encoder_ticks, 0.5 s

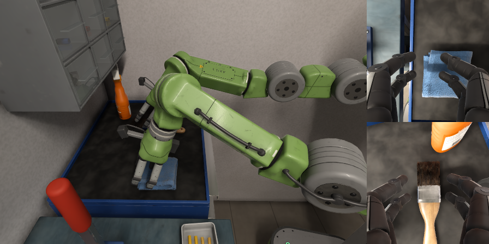R joints -4 59 15 28 153 81 -106, 844 -162 53, 56 -3 -83, -5 -100 1, 64, tips 18 -40 147, 18 39 146, -18 40 147, -18 -40 146. L joints -11 41 40 33 133 115 -107, 742 110 77, 37 8 -93, 22 -98 0, 39, tips 18 28 147, 18 -28 147, -18 -28 146, -18 28 146. Torso joints 636. Camera 561 414 502, 18 -77 -61, -98 -22 -1
2003,2722,2222,2362,3785,2967,841,64,18,-40,147,18,39,146,-18,40,147,-18,-40,146,1925,2520,2505,2424,3564,3358,830,39,18,28,147,18,-28,147,-18,-28,146,-18,28,146,636

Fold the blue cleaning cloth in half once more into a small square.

2003,2721,2223,2362,3785,2967,841,64,18,-40,147,18,40,146,-18,40,147,-18,-40,146,1924,2516,2513,2425,3558,3368,825,35,18,25,147,18,-25,147,-18,-26,146,-18,26,146,636
